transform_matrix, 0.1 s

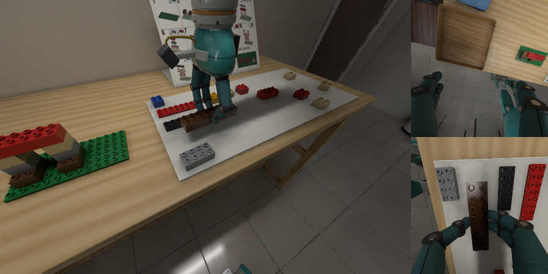R 354 -214 825, 1 -1 -100, 98 -17 1, 25, tips 0 -22 145, 12 20 146, -12 20 146. L 441 400 1124, 0 0 -100, 0 -100 0, 126, tips 0 75 145, 12 -74 147, -12 -74 147. Base. Head -39 46. Camera 169 -51 1000, 54 -44 -72, -63 -78 0
right matrix: 0.172 0.985 0.013 0.354 0.985 -0.172 -0.006 -0.214 -0.003 0.013 -1.000 0.825; gripper: 0.025; thumb: 0.000 -0.022 0.145; index: 0.012 0.020 0.146; middle: -0.012 0.020 0.146
left matrix: 1.000 0.001 0.004 0.441 0.001 -1.000 -0.002 0.400 0.004 0.002 -1.000 1.124; gripper: 0.126; thumb: 0.000 0.075 0.145; index: 0.012 -0.074 0.147; middle: -0.012 -0.074 0.147
base: 0.000 0.000 0.000
head: -0.679 0.798

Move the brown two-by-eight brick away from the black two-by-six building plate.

right matrix: 0.172 0.985 0.010 0.350 0.985 -0.172 -0.006 -0.244 -0.004 0.011 -1.000 0.813; gripper: 0.010; thumb: 0.000 0.005 0.132; index: 0.012 -0.002 0.137; middle: -0.012 0.000 0.138
left matrix: 1.000 0.001 0.004 0.441 0.001 -1.000 -0.001 0.400 0.004 0.001 -1.000 1.124
head: -0.677 0.798
